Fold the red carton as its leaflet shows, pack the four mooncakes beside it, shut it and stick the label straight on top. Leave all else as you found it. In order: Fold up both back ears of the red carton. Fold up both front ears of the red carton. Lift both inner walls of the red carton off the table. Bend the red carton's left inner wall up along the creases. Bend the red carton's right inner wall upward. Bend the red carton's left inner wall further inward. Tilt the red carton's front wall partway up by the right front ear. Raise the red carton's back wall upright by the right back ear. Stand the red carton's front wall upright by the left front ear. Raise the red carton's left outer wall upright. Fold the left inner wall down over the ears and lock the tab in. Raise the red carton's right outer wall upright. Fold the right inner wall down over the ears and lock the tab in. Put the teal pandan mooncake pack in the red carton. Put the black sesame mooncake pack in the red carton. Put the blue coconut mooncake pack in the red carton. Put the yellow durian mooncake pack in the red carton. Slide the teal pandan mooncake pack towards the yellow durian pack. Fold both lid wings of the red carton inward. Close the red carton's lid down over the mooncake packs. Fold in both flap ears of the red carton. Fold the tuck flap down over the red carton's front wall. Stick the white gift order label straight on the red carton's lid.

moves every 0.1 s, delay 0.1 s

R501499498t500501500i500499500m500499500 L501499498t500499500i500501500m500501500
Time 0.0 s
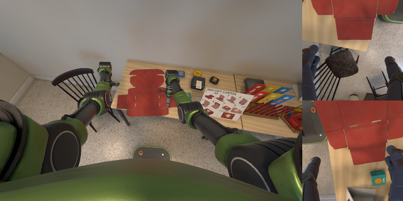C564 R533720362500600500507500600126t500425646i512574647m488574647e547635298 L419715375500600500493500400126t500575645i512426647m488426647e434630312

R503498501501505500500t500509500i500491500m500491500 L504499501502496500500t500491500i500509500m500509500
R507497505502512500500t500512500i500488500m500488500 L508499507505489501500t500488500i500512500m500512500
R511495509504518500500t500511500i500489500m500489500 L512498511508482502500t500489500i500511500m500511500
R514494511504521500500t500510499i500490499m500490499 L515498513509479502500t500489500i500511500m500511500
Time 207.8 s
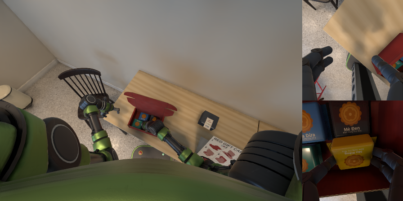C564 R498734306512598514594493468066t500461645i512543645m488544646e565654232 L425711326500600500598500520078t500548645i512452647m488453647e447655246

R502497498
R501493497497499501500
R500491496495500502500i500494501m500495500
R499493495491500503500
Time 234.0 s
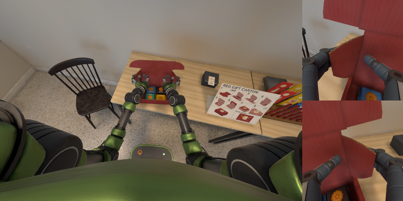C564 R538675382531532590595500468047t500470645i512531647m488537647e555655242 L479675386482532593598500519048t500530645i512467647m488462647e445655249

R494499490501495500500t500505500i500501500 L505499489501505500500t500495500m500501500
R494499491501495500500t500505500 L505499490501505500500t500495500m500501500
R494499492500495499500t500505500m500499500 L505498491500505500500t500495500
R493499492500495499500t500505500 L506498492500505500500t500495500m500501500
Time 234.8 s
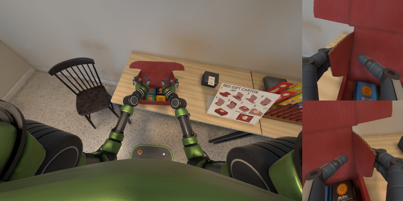C564 R533675378520531593598500479037t500482645i512534647m488538647e556655237 L483675381493531595600500507039t500519645i512465647m488460647e443655244

R492499498500497500500t500505500i500499500 L507500497t500496500i500501499m500500499
Rt500505500i500499500m500499500 Lt500495500
Rt500505500i500499500m500499500 Lt500496500i500501500
Rt500505500m500500501 L501500499t500495500i500501500
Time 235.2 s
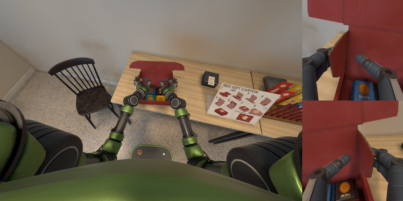C564 R531675377517531594598500482033t500488645i512536647m488538646e556655237 L485675380496531595600500504035t500514645i512463647m488459646e443655244

Rt500505500i500499499 Lt500495500i500501500
R500500500t500505500 Lt500495500i500500499m500500501
Rt500503498i500496499m500496499 Lt500495500i500501500
Rt500507496i500491499m500491499 Lt500498499i500503500m500503501
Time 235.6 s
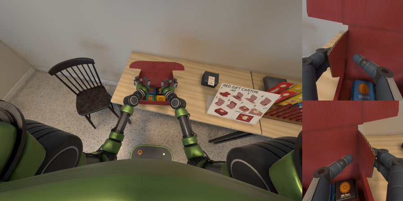C564 R531675377517531594598500482028t500493645i512537646m488539647e556655237 L485675380496531595600500504031t500508645i512461647m488458646e443655244

R500499499t500511493i500487498m500487498 Lt500494496i500509499m500509499
Ri500487498 Lt500490493i500513498m500514498
Rt500508496i500488498m500490498 Lt500490494i500513498m500513498
Rt500505499i500491499m500492499 Lt500491496i500512498m500511498
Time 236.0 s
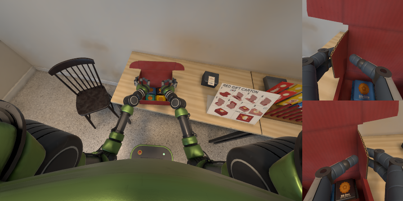C564 R531675378517531594598500482008t500503639i512528645m488529646e556655237 L485675380496531595600500504017t500500641i512467646m488465646e443655244

Rt500504500i500492499m500493499 Li500509499m500508499
Rt500503500i500492499m500494499 Lt500496500i500508499m500507499
Rt500504500i500492499m500495499 Lt500497500i500507499m500506499
Rt500504499m500494499 Lt500496500i500507499m500505499
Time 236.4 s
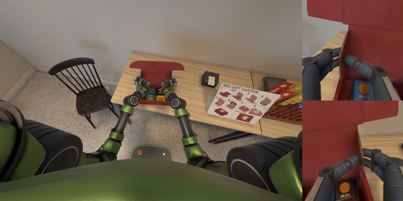C564 R531675377517531594598500482000t500507639i512524645m488524645e556655237 L485675380496531595600500504002t500493638i512475645m488473645e443655244

Rt500505499i500492498 Lt500496500i500507499m500505500
Rt500505498i500491498m500493499 Li500507499m500505500
Lt500496499i500508499m500506500
Rt500505497i500490497m500492498 Li500509498m500507498
R500502495500495500500i500489497 L500502495501505501500t500496498
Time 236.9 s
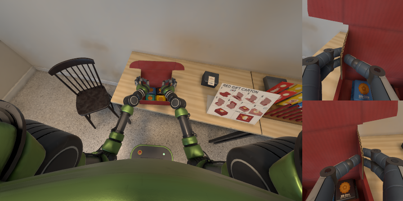C564 R531675378517531594598500482000t500508640i512524646m488524646e556655237 L485675380496531595600500504000t500491640i512476646m488475646e443655244

R500506488501487500500 L500506487501511501500i500510497m500508498
R500509481502483500500 L500509480502514500500
R499512477503485500500 L501512477503513499500m500507498
R498514478504491500500 L500514477504508499500t500495497i500510498
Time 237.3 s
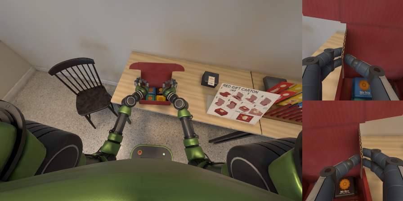C564 R531676375507530595600500493000t500508640i512524646m488524646e556655235 L485676377505530595600501495000t500492640i512476646m488476645e443655242

R498517479504495500500t500506496m500493498 L500517478503504499500t500494496m500506499
R498519480503498500500 L499519479503502500500m500505499
R498521481503499500500 L500521480503501500500
R498523483t500508496i500490498m500495499 L500523482503500500500
